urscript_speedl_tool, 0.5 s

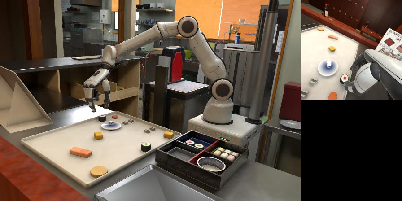R -236 402 1207, 14 98 -12, -68 0 -73, 29, tips 21 31 177, 22 102 179, 9 61 105, -14 57 94, -30 56 84. Base. Camera 1407, 1 28 96, 100 -5 0

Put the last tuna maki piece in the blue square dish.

speedl(in_tool([0.013, -0.006, 0.030, 0.00, 0.00, 0.00]), a=5)
rq_move(201)
set_thumb([0.000, 0.000, 0.000])
set_index([0.000, 0.000, 0.000])
set_middle([0.000, 0.000, 0.000])
set_ring([0.000, 0.000, 0.000])
set_little([0.000, 0.000, 0.000])
set_base([0.000, 0.000, 0.000])
